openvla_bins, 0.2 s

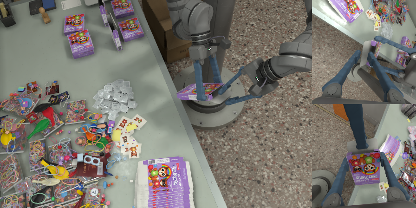R 184 -49 951, 23 91 35, -63 41 -66, 101. L 232 -27 914, -51 37 78, -55 -83 4, 24. Camera 1013, -8 -50 -86

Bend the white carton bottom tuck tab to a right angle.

128 128 128 128 128 128 181 128 128 128 128 128 128 1
